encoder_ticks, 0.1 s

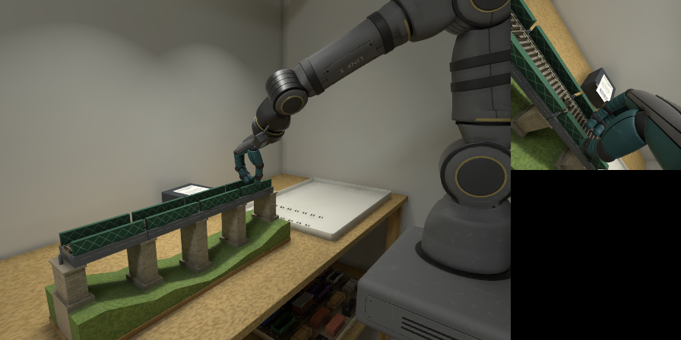R joints -13 0 17 121 132 -38 -122, 446 125 1007, 2 -23 -97, 100 0 2, 13, tips 12 26 104, 18 52 105, 4 52 105. Torso joints 539. Base. Camera 6 622 1181, 64 -74 -23, -76 -65 -1
1905,2045,2238,3429,3553,1610,659,13,12,26,104,18,52,105,4,52,105,539,0,0,2048

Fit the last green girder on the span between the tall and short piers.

1907,1981,2227,3411,3644,1566,552,14,12,26,104,18,52,105,4,52,105,539,0,0,2048
